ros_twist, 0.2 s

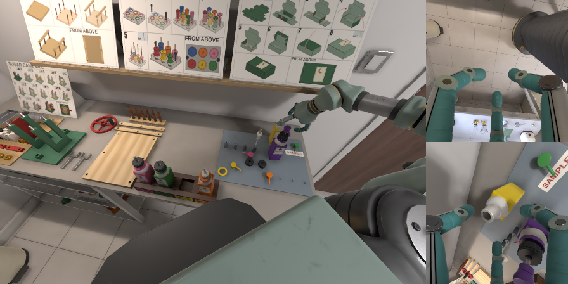R 429 -581 186, 46 -5 -89, -68 62 -39, 77, tips 0 -47 146, 40 23 147, -40 23 147. L 270 423 585, 0 0 -100, 5 -100 0, 40, tips 0 28 146, 24 -14 146, -24 -14 146. Head -25 50. Camera 93 -34 686, 58 -27 -77, -43 -90 0

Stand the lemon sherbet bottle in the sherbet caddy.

right_twist: {linear: {x: 0.002, y: -0.003, z: -0.001}, angular: {x: 0.00, y: 0.00, z: 0.00}}
right_gripper: {position: 0.078}
right_thumb: {thumb_x: 0.000, thumb_y: 0.000, thumb_z: 0.000}
right_index: {index_x: 0.000, index_y: 0.000, index_z: 0.000}
right_middle: {middle_x: 0.000, middle_y: 0.000, middle_z: 0.000}
left_twist: {linear: {x: 0.000, y: 0.000, z: 0.000}, angular: {x: 0.00, y: 0.00, z: 0.00}}
left_gripper: {position: 0.040}
left_thumb: {thumb_x: 0.000, thumb_y: 0.000, thumb_z: 0.000}
left_index: {index_x: 0.000, index_y: 0.000, index_z: 0.000}
left_middle: {middle_x: 0.000, middle_y: 0.000, middle_z: 0.000}
head: {pan: 0.00, tilt: 0.00}
